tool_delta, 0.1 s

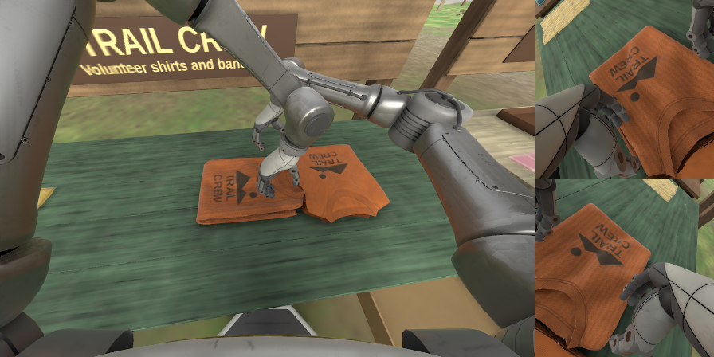R 19 409 534, 27 96 4, -95 27 -14, 56, tips 13 15 134, 25 87 136, 7 87 135, -12 87 131. L 44 409 340, 33 94 2, 94 -33 6, 56, tips 13 -15 134, 25 -87 135, 7 -88 135, -11 -87 131. Base. Head 0 48. Camera 1320, 0 75 67, 100 0 0

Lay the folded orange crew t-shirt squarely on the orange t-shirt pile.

R498539487496501500500t499500500i500500500m500500500r500500500 L497462486506500498499t500500500i500500500m500500500r500500500 B500500500 E499500
